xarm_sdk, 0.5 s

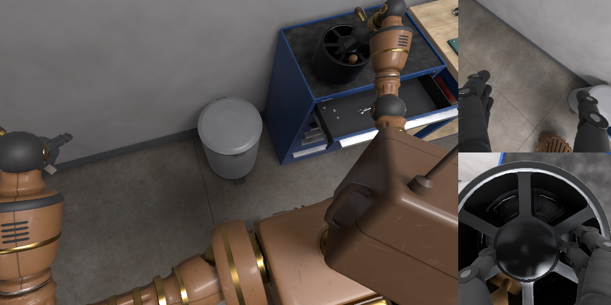R 765 -486 1117, 32 11 -94, 34 -94 1, 81, tips 0 -61 145, 23 62 146, 0 37 147, -23 49 146. L 447 620 1386, 40 41 -82, 60 -79 -11, 126, tips 0 76 145, 23 -74 147, 0 -74 147, -23 -74 147. Camera 101 205 1975, 36 -7 -93, -27 -96 -3
right.set_servo_cartesian([765.1, -485.7, 1116.5, 179.7, -20.1, 20.2])
right.set_gripper_position(546)
right.move_thumb(0.0, -61.4, 144.7)
right.move_index(23.0, 62.3, 146.3)
right.move_middle(0.0, 37.3, 146.6)
right.move_ring(-23.0, 49.1, 146.3)
left.set_servo_cartesian([447.0, 620.2, 1386.2, -172.6, -34.1, 33.0])
left.set_gripper_position(850)
left.move_thumb(0.0, 75.7, 144.9)
left.move_index(23.0, -74.1, 146.5)
left.move_middle(0.0, -74.1, 146.5)
left.move_ring(-23.0, -74.1, 146.5)

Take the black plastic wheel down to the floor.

right.set_servo_cartesian([771.5, -412.7, 1129.7, 180.2, -19.9, 23.7])
right.set_gripper_position(445)
right.move_thumb(0.0, -23.9, 143.3)
right.move_index(23.0, 37.1, 148.4)
right.move_middle(0.0, 16.0, 141.7)
right.move_ring(-23.0, 35.5, 147.0)
left.set_servo_cartesian([445.5, 621.6, 1386.0, -172.8, -34.1, 33.1])
